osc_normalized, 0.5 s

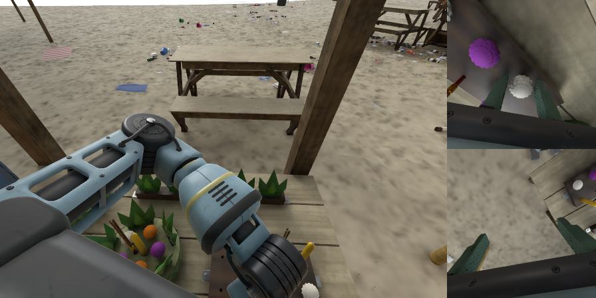R 325 -327 336, 0 0 -100, 0 100 0, 110. L 278 21 52, 7 9 -99, -82 57 -1, 41. Base. Head 23 42. Camera 154 32 568, 68 29 -67, 39 -92 0

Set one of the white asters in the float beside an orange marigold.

[0.000, 0.000, 0.000, 0.000, 0.000, 0.000, -1.00, 0.000, 0.000, 0.000, 0.000, 0.000, 0.000, 0.44, 0.000, 0.000, 0.000, 0.000, 0.000]
